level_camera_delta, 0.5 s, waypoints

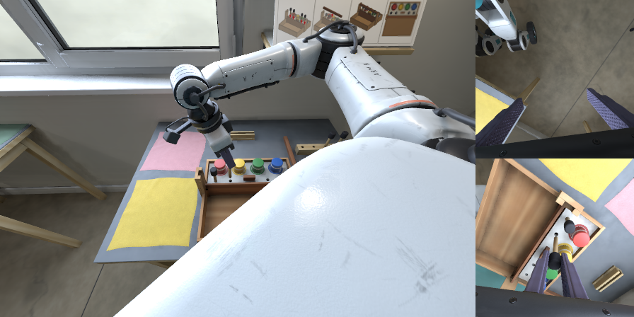R -28 388 316, 23 97 12, -46 0 89, 23. L -457 291 -124, 0 100 0, -74 0 -67, 128. Base. Head -42 50. Camera 552, 0 77 64, 100 0 0

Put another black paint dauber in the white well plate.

R500515500500500500496 B500500500
